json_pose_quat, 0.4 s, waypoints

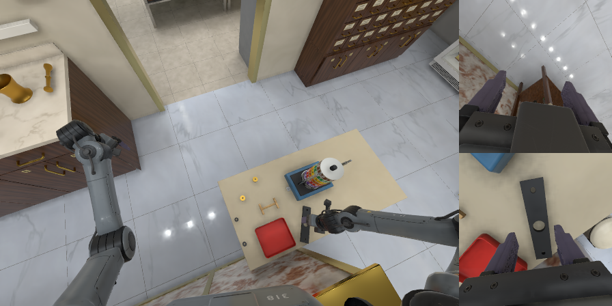R 166 -408 77, 0 0 -100, -32 -95 0, 60. L 508 431 332, 0 0 -100, 81 -58 0, 94. Base. Camera 216 -6 1012, 36 -4 -93, -11 -99 0
{"right": {"position": [0.166, -0.408, 0.077], "rotation": [0.000, 0.987, -0.160, -0.002], "gripper": 0.060}, "left": {"position": [0.508, 0.431, 0.332], "rotation": [0.000, -0.889, -0.458, 0.002], "gripper": 0.094}, "base": [0.000, 0.000, 0.000]}

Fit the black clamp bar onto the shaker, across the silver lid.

{"right": {"position": [0.153, -0.411, 0.038], "rotation": [0.000, 0.986, -0.168, -0.002]}}
